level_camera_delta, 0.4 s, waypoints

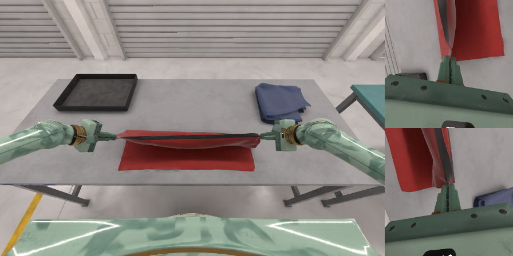R 302 534 340, -34 81 48, 0 -51 86, 3. L -336 535 338, 43 79 45, -36 60 -71, 2. Base. Head 0 54. Camera 1493, 0 81 58, 100 0 0

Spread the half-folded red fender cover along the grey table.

R500500500500500500497 L500499500500500500498 B509500500 E501500
